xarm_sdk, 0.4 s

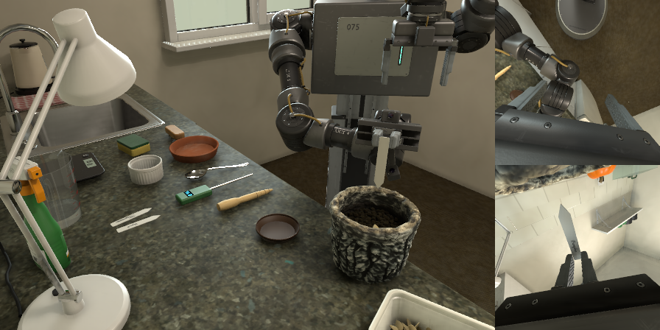R 716 -21 234, 95 -18 26, 19 98 0, 15. L 454 61 270, 0 0 -100, 0 100 0, 110. Camera 1341 -113 501, -87 -20 -46, -21 98 -4
right.set_servo_cartesian([715.8, -20.5, 233.7, -0.3, 74.7, -11.4])
right.set_gripper_position(115)
left.set_servo_cartesian([453.5, 60.9, 269.6, 180.0, -0.1, -179.9])
left.set_gripper_position(850)

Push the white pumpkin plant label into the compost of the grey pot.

right.set_servo_cartesian([713.6, -20.2, 192.2, -0.3, 74.7, -11.3])
right.set_gripper_position(65)
left.set_servo_cartesian([453.3, 61.1, 269.8, 180.0, 0.0, -179.9])
